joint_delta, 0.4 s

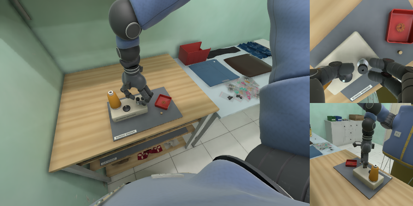R joints 126 22 -115 132 -60 17 -36, 527 -22 93, 0 0 -100, -59 -81 0, 28, tips 0 -26 158, 15 24 160, -15 25 160. Torso joints 515. Camera 130 -21 546, 61 -14 -78, -23 -97 0

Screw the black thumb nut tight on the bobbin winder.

R514495485504519499043501t500500500i500501500m500500500
